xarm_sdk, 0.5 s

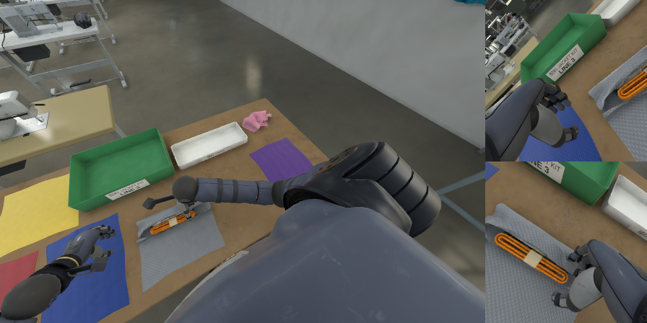R 392 -2 62, -33 24 -91, 91 -16 -37, 34, tips 15 13 124, 15 80 125, 6 44 74, -10 40 66, -21 39 60. L 448 246 98, 8 -3 -100, -94 34 -9, 36, tips 15 -21 124, 21 -72 125, 4 -72 125, -12 -73 121, -27 -75 109. Base. Head -40 56. Camera 105 -46 699, 43 -36 -83, -64 -77 0
right.set_servo_cartesian([391.5, -1.8, 62.2, -158.0, -9.4, 76.1])
right.set_gripper_position(300)
right.move_thumb(15.3, 13.1, 124.0)
right.move_index(15.3, 80.4, 125.2)
right.move_middle(6.0, 43.6, 73.9)
right.move_ring(-10.0, 40.0, 66.1)
right.move_little(-21.3, 39.2, 59.7)
left.set_servo_cartesian([448.3, 245.7, 97.8, -174.9, 0.1, -110.0])
left.set_gripper_position(318)
left.move_thumb(15.1, -21.1, 123.9)
left.move_index(20.9, -72.2, 125.4)
left.move_middle(4.0, -72.0, 125.3)
left.move_ring(-12.4, -72.8, 121.3)
left.move_little(-27.4, -74.9, 109.1)
base.move(0.0, 0.0, 0.0)
head.move(-39.8, 55.9)

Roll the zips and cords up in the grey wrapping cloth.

right.set_servo_cartesian([387.3, 9.4, 62.2, -158.0, -9.4, 76.1])
right.set_gripper_position(298)
right.move_thumb(15.3, 13.0, 124.0)
right.move_index(15.4, 80.3, 125.2)
right.move_middle(5.9, 43.7, 74.1)
right.move_ring(-10.0, 40.0, 66.2)
right.move_little(-21.0, 39.2, 59.8)
left.set_servo_cartesian([448.3, 245.8, 97.8, -174.9, 0.1, -110.0])
left.move_thumb(15.3, -20.9, 123.9)
left.move_index(20.9, -71.8, 125.3)
left.move_middle(4.0, -72.5, 125.2)
left.move_ring(-12.4, -72.7, 121.3)
left.move_little(-27.3, -74.9, 109.0)
